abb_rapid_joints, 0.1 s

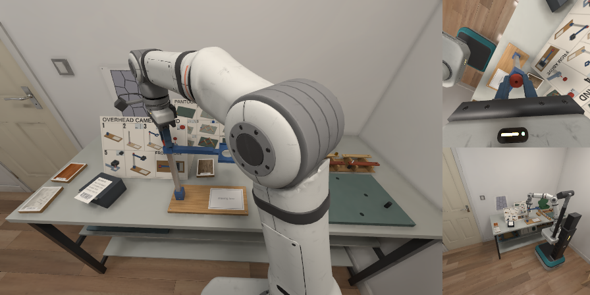R joints -42 15 80 0 85 -85, 440 347 317, 0 1 -100, 80 60 0, 27. Torso joints 368. Base. Head 2 38. Camera 10 154 632, 79 3 -62, 4 -100 0
MoveAbsJ [-42.3,15.2,79.5,0.3,85.0,-84.7], vmax, fine, tool0;
g_MoveTo 27.0;
Set_torso [367.5];
Set_base [0.0,0.0,0.0];
Set_head [2.0,38.0];

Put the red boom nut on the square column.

MoveAbsJ [-42.3,15.2,79.7,-0.1,85.1,-57.6], vmax, fine, tool0;
g_MoveTo 0.0;
Set_head [2.1,38.0];
